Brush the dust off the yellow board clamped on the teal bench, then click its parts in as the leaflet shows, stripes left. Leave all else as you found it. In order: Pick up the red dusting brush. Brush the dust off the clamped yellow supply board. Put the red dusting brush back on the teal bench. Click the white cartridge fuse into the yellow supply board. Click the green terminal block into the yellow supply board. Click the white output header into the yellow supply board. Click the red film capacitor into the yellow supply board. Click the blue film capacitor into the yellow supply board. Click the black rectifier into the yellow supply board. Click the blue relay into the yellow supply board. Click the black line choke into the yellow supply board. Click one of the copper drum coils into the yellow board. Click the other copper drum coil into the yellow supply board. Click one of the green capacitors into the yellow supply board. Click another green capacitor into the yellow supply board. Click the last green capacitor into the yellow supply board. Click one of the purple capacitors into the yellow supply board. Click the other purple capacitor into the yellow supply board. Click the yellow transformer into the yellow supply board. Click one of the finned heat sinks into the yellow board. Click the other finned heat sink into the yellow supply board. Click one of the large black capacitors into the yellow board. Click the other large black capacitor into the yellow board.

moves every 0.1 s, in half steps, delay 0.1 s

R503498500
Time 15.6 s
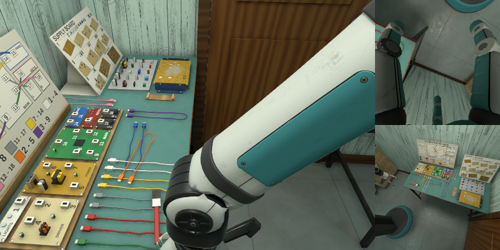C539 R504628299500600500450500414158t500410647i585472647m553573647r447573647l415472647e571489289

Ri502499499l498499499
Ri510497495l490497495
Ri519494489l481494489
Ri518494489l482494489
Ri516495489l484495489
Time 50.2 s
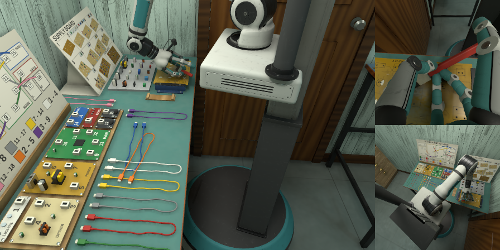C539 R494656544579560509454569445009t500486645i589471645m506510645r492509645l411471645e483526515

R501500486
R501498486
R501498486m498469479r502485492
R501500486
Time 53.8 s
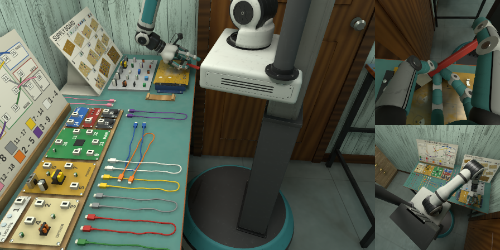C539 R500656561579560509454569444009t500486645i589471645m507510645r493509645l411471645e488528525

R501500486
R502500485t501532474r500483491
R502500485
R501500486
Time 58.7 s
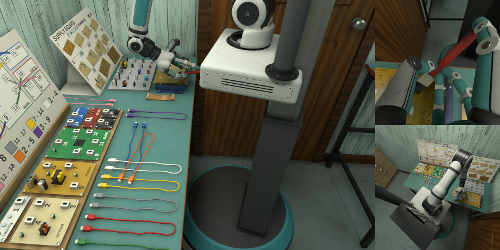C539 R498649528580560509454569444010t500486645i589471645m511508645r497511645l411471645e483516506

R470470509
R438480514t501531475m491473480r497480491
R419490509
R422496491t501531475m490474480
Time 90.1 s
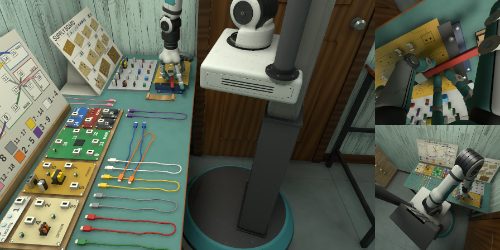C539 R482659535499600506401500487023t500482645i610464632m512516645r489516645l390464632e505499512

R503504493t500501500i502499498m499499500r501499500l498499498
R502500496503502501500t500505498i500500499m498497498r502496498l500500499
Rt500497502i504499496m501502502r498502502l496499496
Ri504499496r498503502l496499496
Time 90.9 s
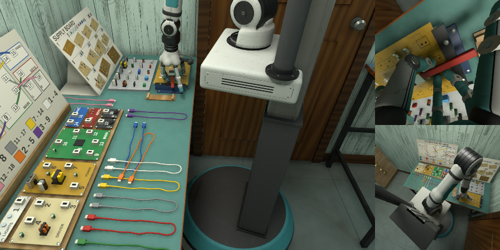C539 R483659534499600509400500490023t500481647i609465633m510515646r488517647l390464632e504499511

R500502500t500505500m498497501r503495500
Rt500506500r503496500
R503502501t500506500m497496501r504495500
Rt500500499m500501500r502497499
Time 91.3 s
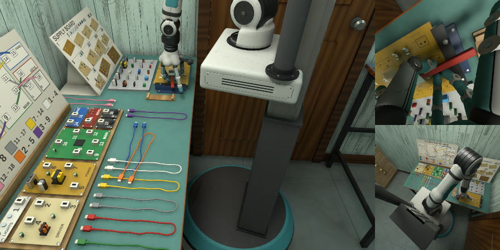C539 R482659534499600509400500490015t500485648i609465633m509513647r491513647l390465632e504499511

Rt500510494i503499497m495492495r506492494l498499498
Rt500523484i500500499m489484487r512483486l501500500
Rt500532475i497501502m484477480r516476479l503501503
Rt500532474i495501504m485477480l505502504
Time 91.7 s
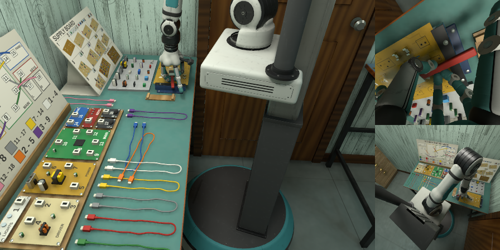C539 R483660534499600509400500490010t500487646i607465634m507511645r494511646l392465634e504499511

Rt500531475i496501503l505501504
Rt500530476i498501502m487477481r514476480l505501503
Rm487476481l505501504
Ri499500500l499500499
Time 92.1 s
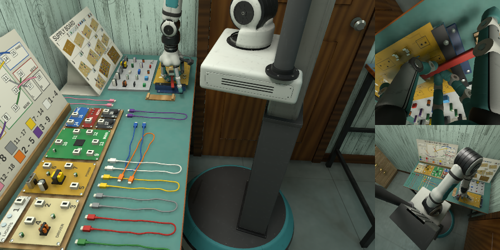C539 R483660534499600509400500490009t500488646i601467640m506511645r494511646l399467639e504499511

Rl508503505
Rl507502504
Ri501500500l510503505
Rl508503504
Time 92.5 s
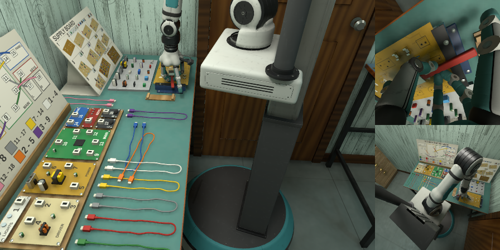C539 R483660534499600509400500490009t500488646i599468640m506511645r494511646l405469643e504499511

Rl508503503
Rl507503502
Rl506502502
Rl507502501
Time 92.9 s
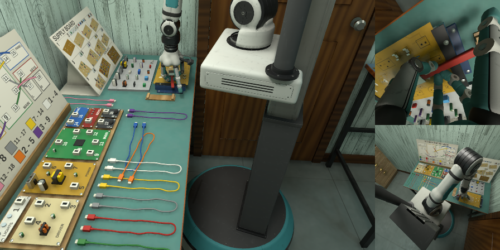C539 R482660534499600509400500490009t500488646i600468640m506511645r494511646l415473646e504499511

hold
hold
R504480502499500498500
R506462506497498495500
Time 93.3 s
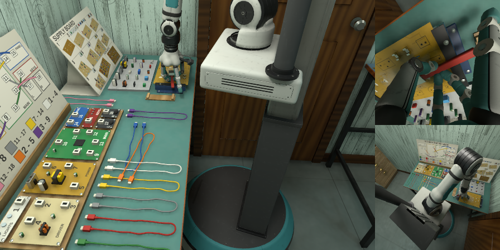C539 R483659534500600509400501490009t500488646i600468640m506511645r494511646l421474647e505498511

R513454522490488480500
R523458538483478464500
R528462551479468450500
R536470560480462440500
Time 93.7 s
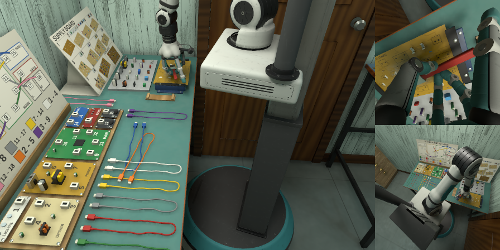C539 R487650539518598501404518478009t500488646i600468640m506511645r494511646l421474647e507497512

R539472565483462433500
R541474564488462430500
R538482559495462433500
R533490550500466442500
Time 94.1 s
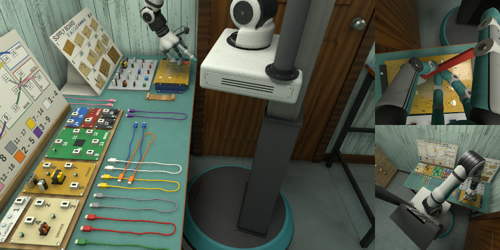C539 R496644553562579501432554450009t500488646i600468640m506511645r494511646l421474647e497510518

R522508536503478463500
R512524521503490482500
R505522509
hold
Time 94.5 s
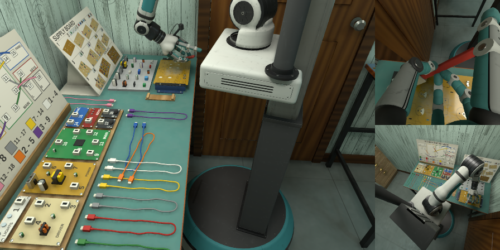C539 R500646560578562510454567442009t500488646i600468640m506511645r494511646l421474647e491519521

hold
hold
Rl508503501
hold
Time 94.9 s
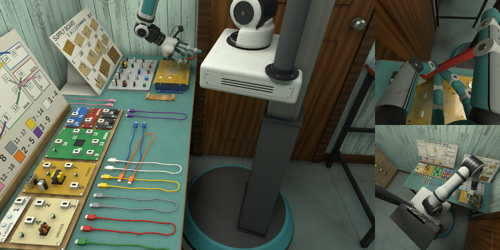C539 R500647560578562511454568443009t500488646i600468640m506511645r494511646l421474647e491519521

Rl507502500
Rl506502500
Rl506502499
Rl506502499
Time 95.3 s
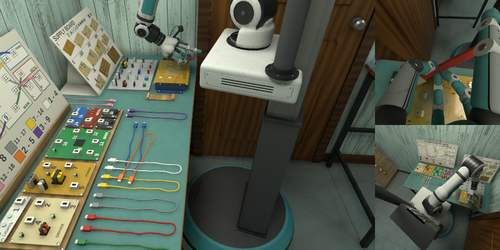C539 R500647560578562511454568443009t500488646i600468640m506511645r494511646l431478648e491519521

Rl505502499
hold
hold
R499506498
R496512498
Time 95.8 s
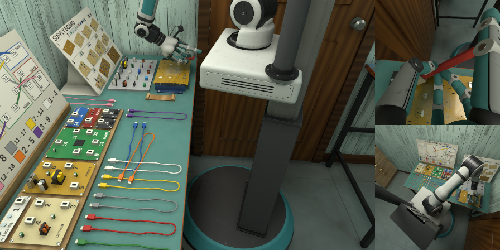C539 R500647560578562511454568443009t500488646i600468640m506511645r494511646l437480647e491520521

R495514499502498499500
R496512498
R499506498
R500502500499500503500l501501500
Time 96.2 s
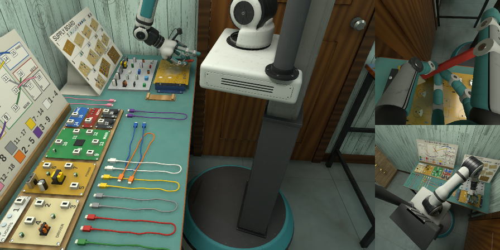C539 R499650559578561512455569443009t500488646i600468640m506511645r494511646l437479647e489522521

Rl501502500
Rl501504500
Rl501505500
Rl501506500
hold
R501504497
R500506493
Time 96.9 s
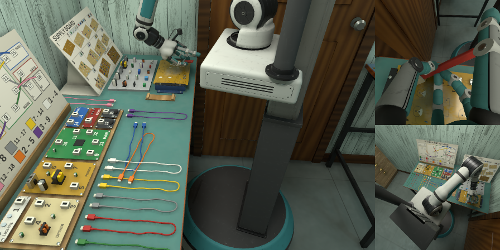C539 R499650560577562512454568443009t500488646i600468640m506511645r494511646l438480647e489522521

R500506488l500501500
R501504486
R502502485l500505501
R502500485l500509501
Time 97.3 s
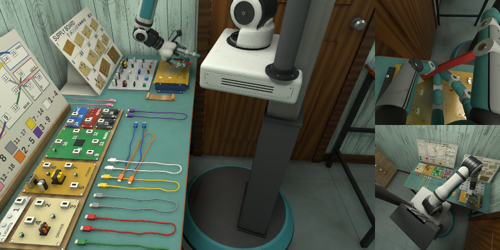C539 R498651557577562513454568444009t500487646i600468640m505511645r493510646l438476646e488522520

R502500485l501512501
R503500486m489476482l501514500
R503502486r515477480l501515500
R502502485
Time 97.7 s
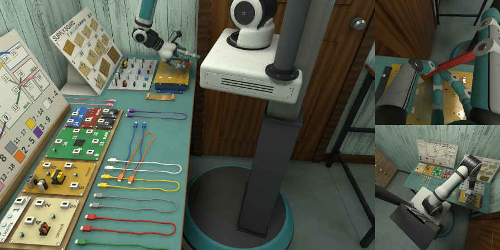C539 R498650555577563513454569444009t500488646i600468640m505511645r493510646l437479647e488521519

R504502484
R504502484
R502504485
R502504485
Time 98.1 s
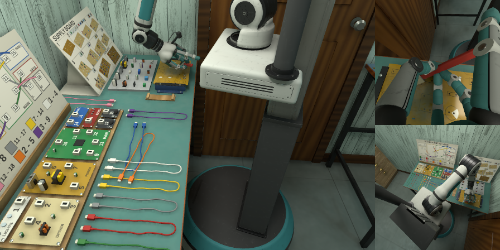C539 R498650552577563513454569444009t500487646i600468640m506511645r494511646l437480647e487520517

R504502484
R504502484l501501500
R504504484
R502502485l502502500
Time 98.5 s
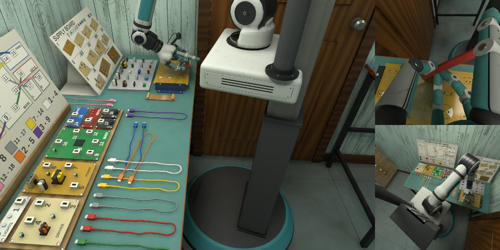C539 R498651549577563513454569444009t500487646i600468640m506511645r494510646l437478647e487520516

R503502486l502505500
R502500487l502508500
R501500486l502511500
R502500485
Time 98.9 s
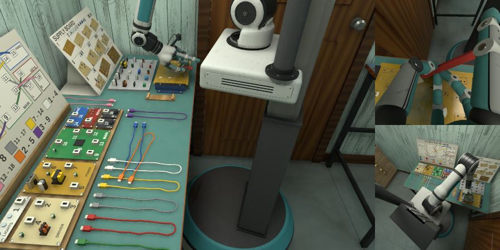C539 R498651546577562513454569444009t500487646i600468640m505511645r493510646l438477646e486519514

R503502486
R503502486
R502502485
R502502485
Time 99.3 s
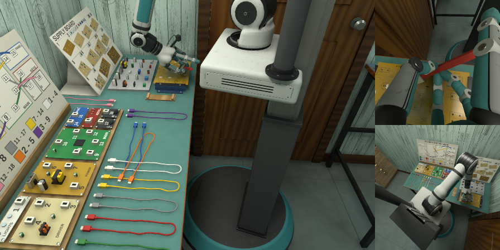C539 R497651543577563513454569444009t500487646i600468640m505511645r493510646l438478646e485519513

R502502485
R502502485
R503502486
R505502485
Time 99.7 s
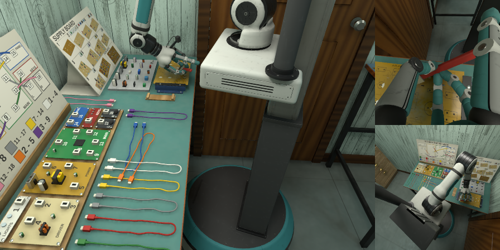C539 R497651540577563513454569444009t500487646i600468640m505511645r494510646l438478646e485518511

R505502485
R502502485
R502502485
R502502485
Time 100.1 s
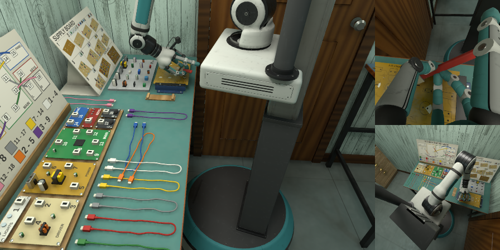C539 R497651538577563513454569444009t500487646i600468640m505511645r493510646l438478646e484518510

R503502486
R503502486
R503502486
R502502485
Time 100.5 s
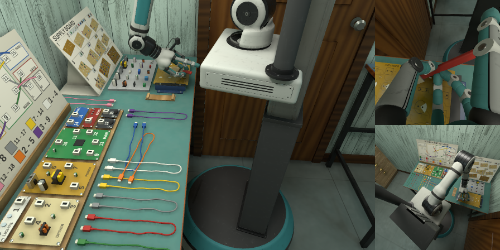C539 R497651535577563513454569444009t500487646i600468640m505511645r493510646l438478646e484518508

R502502485
R503502486
R503502486
R502502485
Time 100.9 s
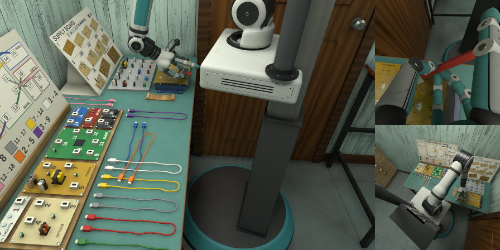C539 R497651532577562513454569444009t500487646i600468640m505511645r494510646l438478646e483517506

R502502485
R503502486
R503502486
R503502486
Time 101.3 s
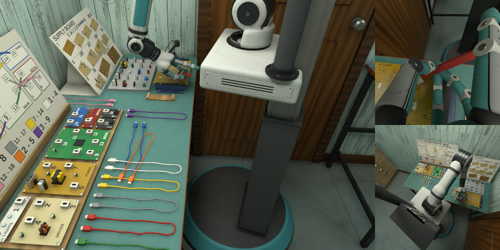C539 R497651529577563513454569444009t500487646i600468640m505511645r493510646l438478646e483517505

Rl500502501
Rl500503501
Rl500505502
Rl501508502
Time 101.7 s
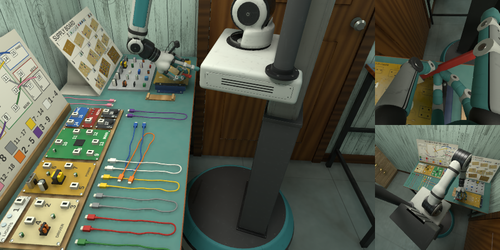C539 R496651528577563513454569444009t500487646i600468640m505511645r493510645l438477646e482517504

R504498500l501511502
R503482498l501514501
R505468504l501515499
R506472534l501498499
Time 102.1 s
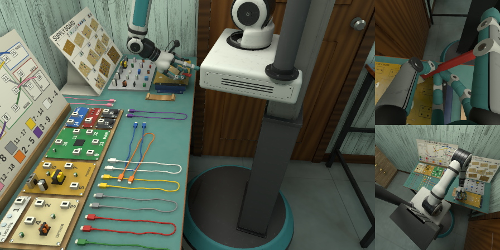C539 R497648528577563513454568443009t500487646i600468640m506511645r495511645l437485648e484514504

R507482570l501488497
R509492604m486477482r512476481l500486497
R511498622m486477481l500493499
R511502610l499501501
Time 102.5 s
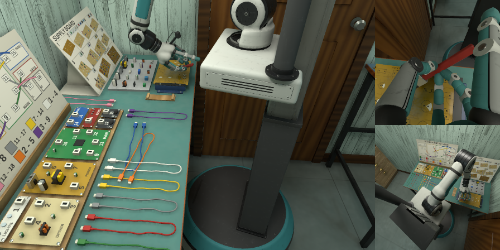C539 R498645545577563511454568443009t500487646i600468640m507510645r495511645l439475645e489516515

R507506582l499504502
R504520542l500504501
R501532506
R500524488
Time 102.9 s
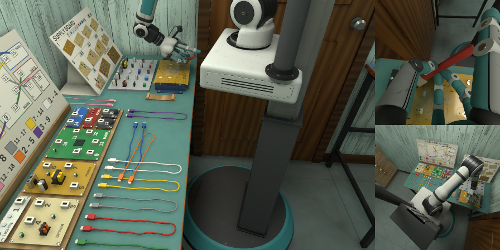C539 R499649559577562511454568443009t500487646i600468640m507510645r495511645l437479647e490521521

R501510486
R501502486l500502500
R501500486l500504500
R501500486l500506500
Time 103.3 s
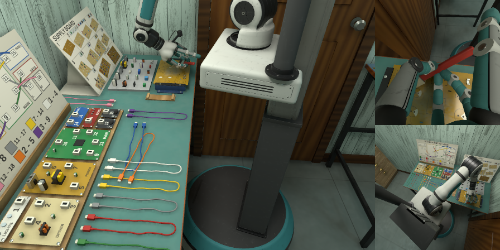C539 R499651557577562512454568443009t500487646i600468640m506511645r494511645l438478646e488522520

R502500487l500507500
R502500487l501508501
R501500486l501508501
R501500486
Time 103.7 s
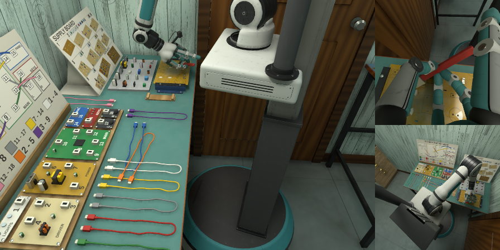C539 R498651554577562512454568443009t500488646i600468640m506511645r495511645l437480647e488521519

R501500486
R503500486
R502500487
R501500486
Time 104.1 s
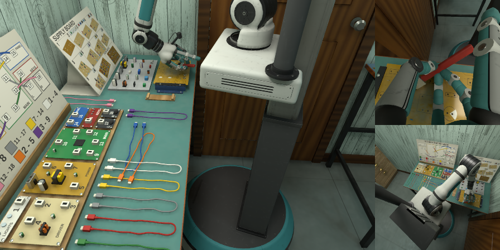C539 R498651551577562512454568443009t500488646i600468640m507511645r495511645l437482647e487520517

R501500486
R502500487
R502500487
R502500487
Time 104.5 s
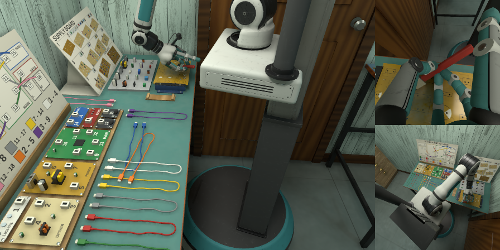C539 R498651548577562512454568443009t500488646i600468640m507511645r495511645l437482647e487520516

R502500487
R502500487
R501500486
R501500486
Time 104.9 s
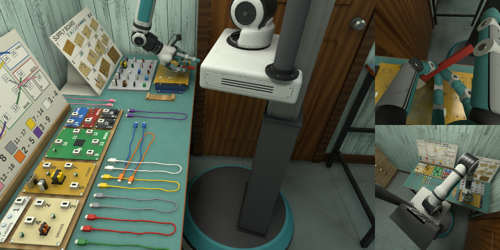C539 R498651546577563512454568443009t500488646i600468640m507511645r495511645l437482647e486519514

R502500487
R503500486
R503500486
R502500487
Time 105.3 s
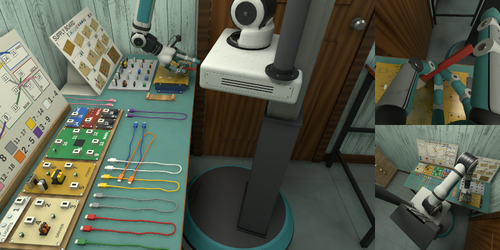C539 R498651543577563512454568443009t500488646i600468640m507511645r495511645l437482647e485519513

R502500487
R502500487
R502500487
R502500487
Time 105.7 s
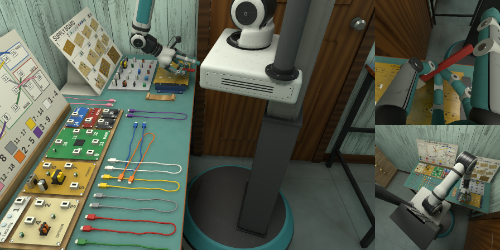C539 R498651540577563512454568443009t500488646i600468640m507511645r495511645l437482647e485518511

R502500487
R502500487
R501500486
R501500486
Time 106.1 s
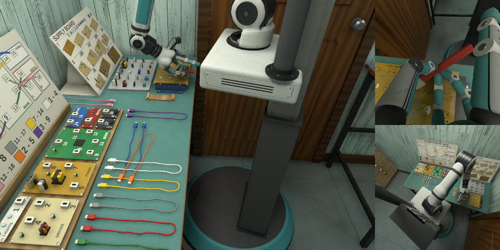C539 R498651537577563512454568443009t500488646i600468640m507511645r495511645l437482647e484518510

R502500487
R503500489
R502500487
R502500487
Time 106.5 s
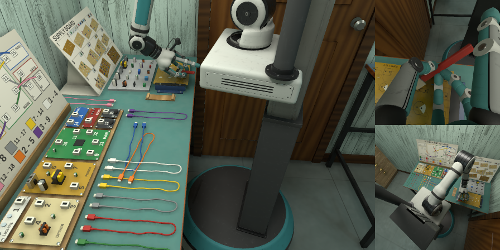C539 R497651535577563512454568443009t500488646i600468640m507511645r495511645l437482647e484518508

R502500487
R502500487
R502500487
R502500487
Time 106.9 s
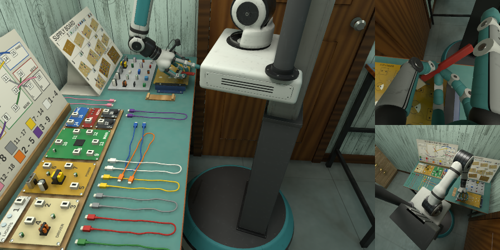C539 R497651532577562512454568443009t500488646i600468640m507511645r495511645l437482647e483517507

R502500487
R502498487
R502498487
R502500487
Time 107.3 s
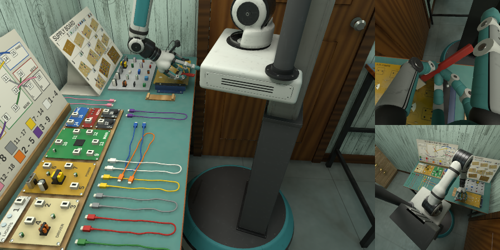C539 R497651529577563512454568443009t500488646i600468640m507511645r495511645l437482647e483517505

R502500487
R502500487
R500500488
hold
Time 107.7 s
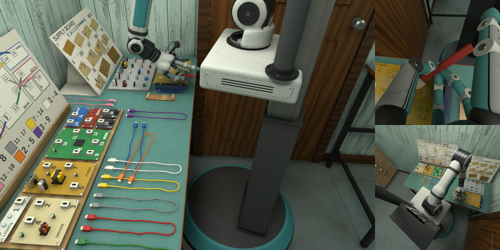C539 R497651526577563512454568443009t500488646i600468640m507511645r495511645l437482647e482517503

hold
R503500501
hold
R503496501
R502480499
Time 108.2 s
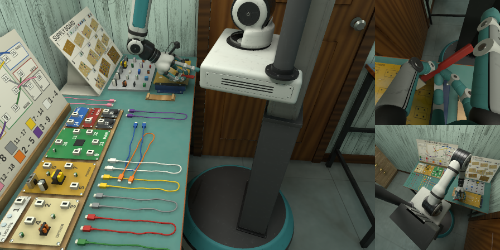C539 R497651526577563512454568443009t500488646i600468640m507511645r495511645l437482647e482516503

R500466504
R498470536l501493499
R494484571l501488497
R488494603l500488497
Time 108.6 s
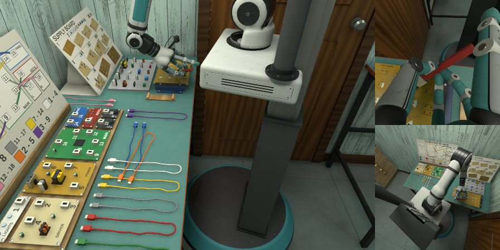C539 R496645533577563512454568443009t500488646i600468640m507510645r496511645l439478647e486514506

R487498618l499498499
R491506597l499504501
R495516561l499506502
R497524525
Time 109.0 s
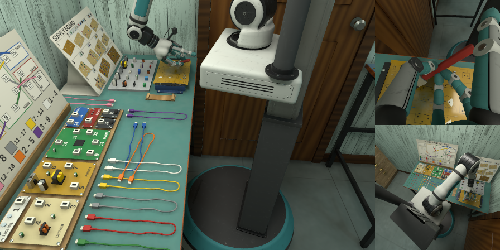C539 R493647553577562511454568442009t500488646i600468640m507510645r496511645l438478646e487520517

R499526498
R499518487
R500506488
R503502489l501502500
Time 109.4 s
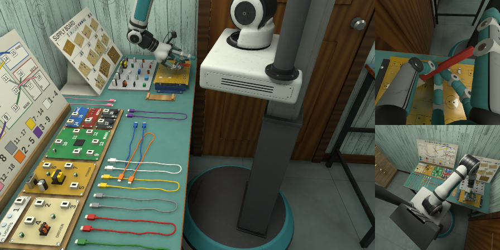C539 R493651552577562512454568443009t500487646i600468640m506511645r495511645l438478647e486523517

R502500487l501504499
R502498487l501505499
R502498487l501507499
R502500487l501507500
